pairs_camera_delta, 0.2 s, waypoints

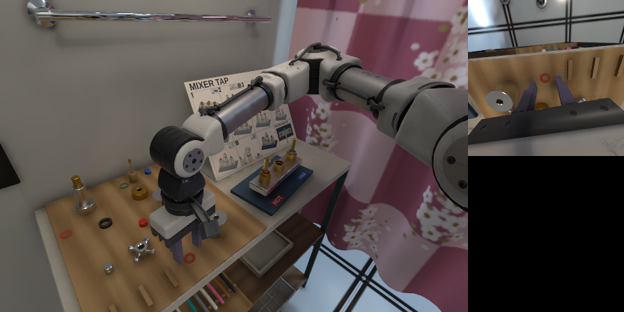R -91 184 473, -4 85 52, -63 38 -67, 38. Base. Camera 451, 5 -85 -53

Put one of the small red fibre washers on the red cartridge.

position x=+1 y=+12 z=+8 | base forward=+0 left=+0 turn_left=+0.0
